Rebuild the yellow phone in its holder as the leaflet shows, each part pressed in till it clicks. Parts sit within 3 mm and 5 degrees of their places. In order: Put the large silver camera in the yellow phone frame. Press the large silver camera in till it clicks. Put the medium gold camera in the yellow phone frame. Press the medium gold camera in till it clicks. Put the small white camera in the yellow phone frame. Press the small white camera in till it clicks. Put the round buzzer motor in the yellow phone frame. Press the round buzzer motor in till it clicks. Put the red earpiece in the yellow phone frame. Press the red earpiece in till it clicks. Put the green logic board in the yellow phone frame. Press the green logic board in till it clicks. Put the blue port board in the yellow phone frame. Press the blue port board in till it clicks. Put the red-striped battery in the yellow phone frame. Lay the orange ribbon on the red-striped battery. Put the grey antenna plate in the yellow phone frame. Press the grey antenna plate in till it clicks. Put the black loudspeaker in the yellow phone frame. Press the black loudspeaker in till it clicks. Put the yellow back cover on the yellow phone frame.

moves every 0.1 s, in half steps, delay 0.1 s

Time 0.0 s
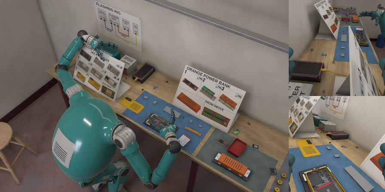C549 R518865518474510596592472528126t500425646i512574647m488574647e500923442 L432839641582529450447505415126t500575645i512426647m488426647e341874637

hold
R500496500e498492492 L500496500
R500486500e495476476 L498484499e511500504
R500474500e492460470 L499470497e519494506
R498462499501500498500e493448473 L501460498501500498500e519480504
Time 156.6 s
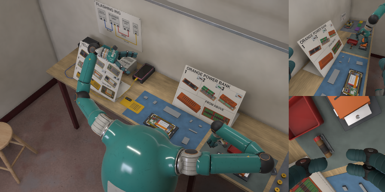C549 R606882480524595519411529464026t500478629i512521631m488521631e627807405 L474800570593529477475504403126t500575645i512426647m488426647e399838537

R590504454490518482500t500497501i500503500m500503500
R590506454488520482500
R589506456487520484500t500497500i500503500m500503500
R589506456485520490500
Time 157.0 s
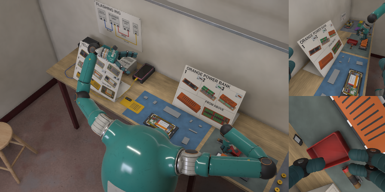C549 R626883470538592507411539474032t500475630i512524631m488524631e625804398 L474800570593529477475504403126t500575645i512426647m488426647e399838537

R592506455486520496500t500497500i500503500m500503500
R592510455487518501500t500498500
R592512455489518509500t500498500
R591514457496516517500
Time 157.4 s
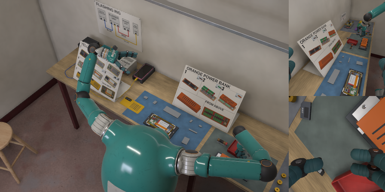C549 R644885461540591494409539482038t500472630i512527631m488527631e624803396 L474800570593529477475504403126t500575645i512426647m488426647e399838537

R592518458503516524500
R590526454508516532500
R586532454515516536500
R570538463517514533500e506518513
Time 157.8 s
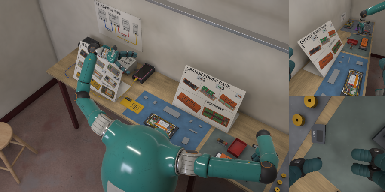C549 R666890449518598491402517496039t500471629i512527631m488527631e624804394 L474800570593529477475504403126t500575645i512426647m488426647e399838537

R554540473516510527500e511530524
R533542486509508515500
R517546489503506507500
R508528496
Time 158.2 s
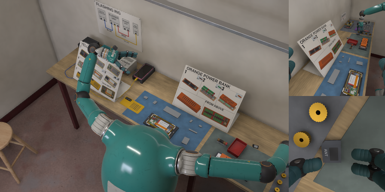C549 R676899444500600500400500505039t500471629i512527631m488527631e626811399 L474800570593529477475504403126t500575645i512426647m488426647e399838537

hold
hold
hold
R500502500
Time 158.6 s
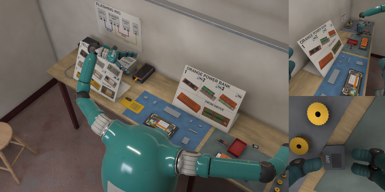C549 R676902444500600500400500505039t500471629i512527631m488527631e626812399 L474800570593529477475504403126t500575645i512426647m488426647e399838537

R502504501
R504508505
R506508506
R504508505
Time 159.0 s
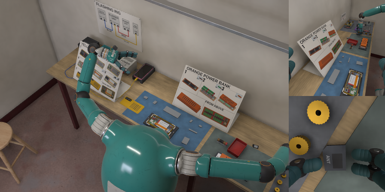C549 R677903445500600500400500506039t500471629i512527631m488527631e626813400 L474800570593529477475504403126t500575645i512426647m488426647e399838537

R502510504
R502510501
R500510500
R500510500
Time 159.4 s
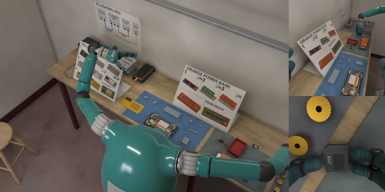C549 R678905445500600500400500505039t500471629i512527631m488527631e627815401 L474800570593529477475504403126t500575645i512426647m488426647e399838537

R500512500
hold
R500500500i500501500m500501500
hold
hold
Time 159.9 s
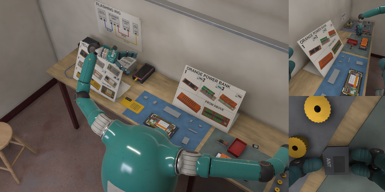C549 R678906445500600500400500506040t500471629i512528631m488528630e627815401 L474800570593529477475504403126t500575645i512426647m488426647e399838537

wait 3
R499498502
Rt500505500i500496500m500496500
Ri500495500m500495500
Rt500505500i500495500m500495500
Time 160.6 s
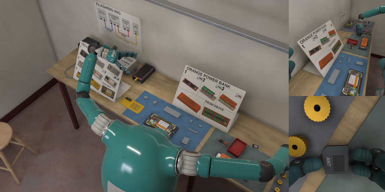C549 R677906445500600500400500506038t500472629i512527631m488527631e627815401 L474800570593529477475504403126t500575645i512426647m488426647e399838537

Ri500495500m500495500
Rt500497500i500495500m500495500
Rt500499499i500499499m500499499
Rt500502498i500499499m500499499
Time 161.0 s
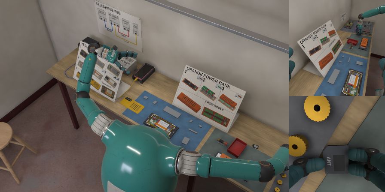C549 R677906445500600500400500505031t500474630i512522631m488522631e627815401 L474800570593529477475504403126t500575645i512426647m488426647e399838537

Rt500502499
Rt500504499i500497499m500497499
hold
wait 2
Rt500505498i500496499m500496499
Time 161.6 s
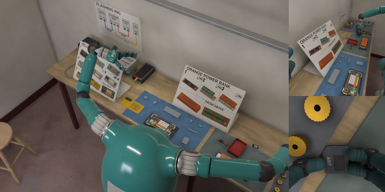C549 R677906445500600500400500506030t500475629i512521630m488521630e627815401 L474800570593529477475504403126t500575645i512426647m488426647e399838537

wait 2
R491470503500506500500
R478440512498514496500
R458432523494520484500
R437442533490526472500
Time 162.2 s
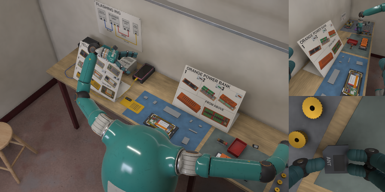C549 R672896448505600498401506515030t500475629i512521630m488521630e625808397 L474800570593529477475504403126t500575645i512426647m488426647e399838537

R423454540491530463500
R413466545496530459500
R407474546505530463500
R406478548515530469500
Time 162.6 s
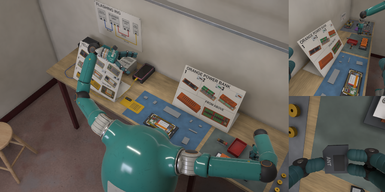C549 R657888456530595491411531532030t500475629i512521630m488521630e624803395 L474800570593529477475504403126t500575645i512426647m488426647e399838537

R407484546522528481500
R407486546530526491500
R407490546533526500500
R407492546533526508500
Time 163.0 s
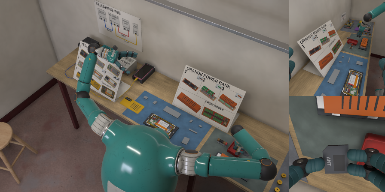C549 R634884468540591502425531559030t500475629i512521630m488521630e625804399 L474800570593529477475504403126t500575645i512426647m488426647e399838537

R408494545533526515500e503506524
R410494546533526519500
R409494548528526523500
R408498545523526527500
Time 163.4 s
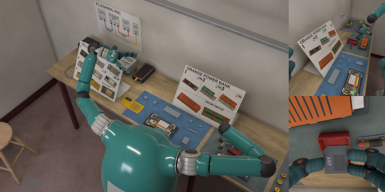C549 R613883479530594517437506577030t500475629i512521630m488521630e627807404 L474800570593529477475504403126t500575645i512426647m488426647e399838537

R411496547520526528500
R409496548517526528500
R408498549515528524500
R408500549512528522500t500506498i500495499m500495499
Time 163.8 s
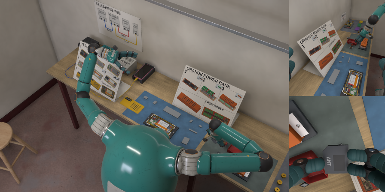C549 R593882490516595525455484588030t500475629i512521630m488521630e628815416 L474800570593529477475504403126t500575645i512426647m488426647e399838537

R409500548510528518500
R409500548510528518500e485542591
R406500548511528519500
R407502546511528519500
